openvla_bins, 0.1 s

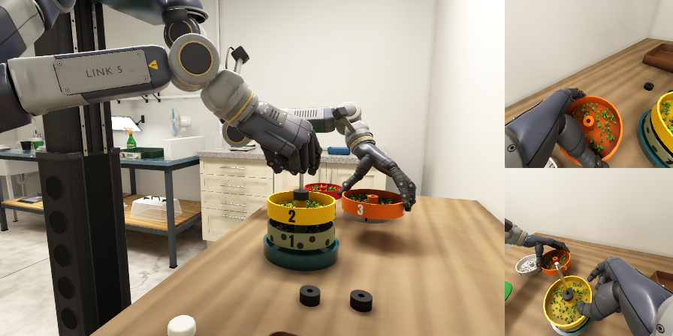R 73 -1 528, 22 71 67, 93 5 -37, 27, tips 15 17 124, 15 76 125, 7 43 74, -10 40 66, -22 39 60. L 263 70 671, -31 93 -21, -75 -10 66, 96, tips 15 25 116, 21 -117 118, 4 -116 120, -12 -113 118, -28 -107 101. Base. Camera 268, -1 -99 -16

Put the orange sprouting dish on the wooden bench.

129 128 132 128 130 128 73 128 128 128 128 128 128 128 128 128 128 128 128 128 128 128 128 132 129 128 128 128 255 128 128 128 128 128 128 128 128 128 128 128 128 128 128 128 128 128 128
